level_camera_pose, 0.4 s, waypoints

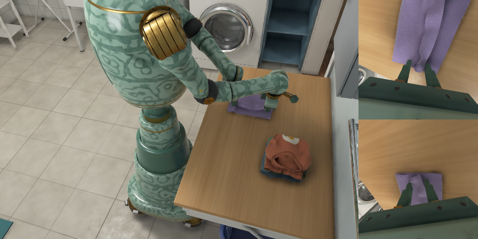R 333 957 951, 4 94 34, -27 33 -90, 32. L 191 954 995, 15 94 30, -27 33 -91, 35. Base. Camera 1790, -5 73 68, 100 6 0
R583739488504594534473533410032 L548738499515594530473533409035 B500500500

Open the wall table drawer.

R580736477498599513472512405060 L545735489508599509471511405060
